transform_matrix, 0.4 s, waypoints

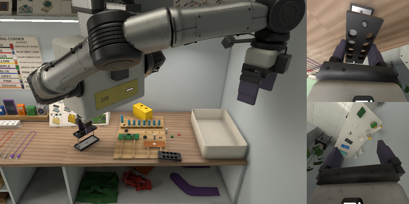R 579 31 723, 0 0 -100, 0 100 0, 94. L -381 77 115, 0 0 -100, 99 12 0, 59. Base. Camera 735 -486 944, -60 64 -47, 72 69 2
right matrix: -1.000 0.000 0.000 0.579 0.000 1.000 0.001 0.031 0.000 0.001 -1.000 0.723; gripper: 0.094
left matrix: -0.117 0.993 0.000 -0.381 0.993 0.117 0.002 0.077 0.002 0.000 -1.000 0.115; gripper: 0.059
base: 0.000 0.000 0.000

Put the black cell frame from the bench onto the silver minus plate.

left matrix: -0.117 0.993 0.000 -0.381 0.993 0.117 0.003 0.077 0.003 0.000 -1.000 0.064; gripper: 0.049
